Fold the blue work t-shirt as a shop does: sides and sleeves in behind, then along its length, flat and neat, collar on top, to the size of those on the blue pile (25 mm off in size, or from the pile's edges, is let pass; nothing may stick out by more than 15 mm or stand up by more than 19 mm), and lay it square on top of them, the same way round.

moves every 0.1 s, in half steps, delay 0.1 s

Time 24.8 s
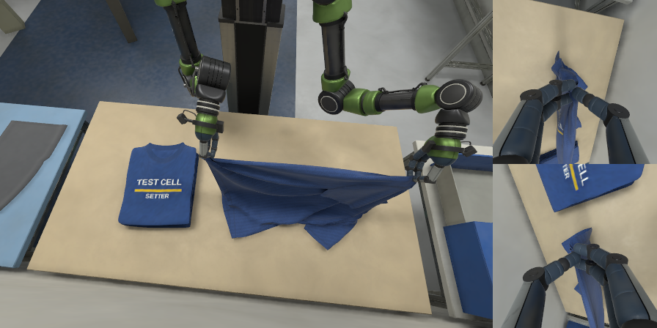C567 R473663331493595468520532592000t500500640i512507645m488503643e452676423 L627663313495594465487465407000t500504641i512492644m488492644e581670396

R507588588504496500500 L507586588504500500500
R508588587504496500500 L508586587504500500500
R508588587504496500500 L508586587505500498500
R508588587505498498500 L508588587
R508588587505498498500 L508588587
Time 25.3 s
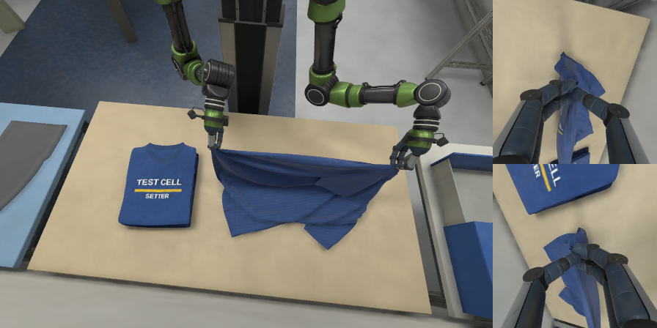C567 R476680348493595471518530594000t500500640i512507645m488503643e439676444 L629680330496595468487467406000t500504641i512492644m488492644e571675409

R508588587505496498500 L508588585504498500500
R506588586505496498500 L508586585
R506588586 L508586585504498500500
R508588585505496498500 L507586584
R508588585 L507588584504500500500
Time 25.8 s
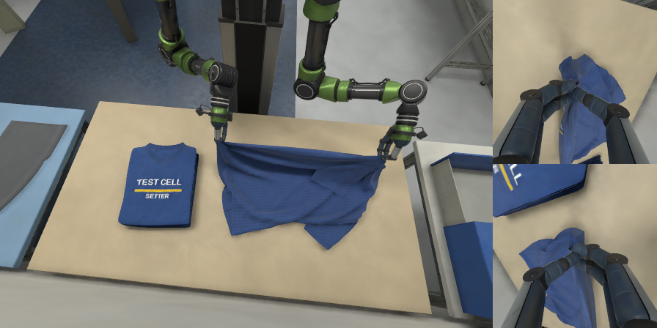C567 R477698365495596474516527595000t500500640i512507645m488503643e423671456 L631698346496595470487469406000t500504641i512492644m488492644e561676417

R507586582504496500500 L507586582
R506582579504496500500 L506582579505500498500
R506578575 L507578573
R505572568505498498500 L507570569
R506564562505498498500 L506564562503498499500
